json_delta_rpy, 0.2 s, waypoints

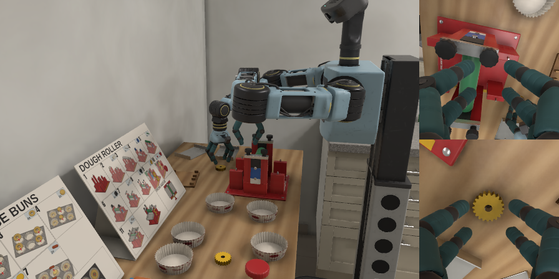R 523 -114 48, 0 0 -100, 77 64 0, 42, tips 18 -29 131, 19 29 131, -19 28 131, -19 -29 131. L 369 74 209, 0 0 -100, 98 21 0, 31, tips 19 24 131, 19 -23 131, -19 -23 131, -19 24 131. Base. Camera 159 1257 612, 27 -91 -32, -96 -28 -2

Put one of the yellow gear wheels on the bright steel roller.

{"right": {"position": {"x": -0.2, "y": -0.1, "z": -34.7}, "rotation": {"roll": 0.0, "pitch": -0.2, "yaw": 0.0}, "thumb": {"thumb_x": 0.0, "thumb_y": -0.9, "thumb_z": -0.5}, "index": {"index_x": 0.0, "index_y": 0.8, "index_z": 0.1}, "ring": {"ring_x": 0.0, "ring_y": 0.4, "ring_z": 0.2}}, "left": {"position": {"x": 0.1, "y": -0.4, "z": -0.7}, "rotation": {"roll": 0.4, "pitch": -0.1, "yaw": 0.5}, "grip": 0.29, "thumb": {"thumb_x": 0.1, "thumb_y": 0.4, "thumb_z": -0.9}, "index": {"index_x": 0.0, "index_y": -0.8, "index_z": -0.7}, "middle": {"middle_x": 0.0, "middle_y": -0.1, "middle_z": 0.0}, "ring": {"ring_x": 0.0, "ring_y": -0.1, "ring_z": 0.1}}}
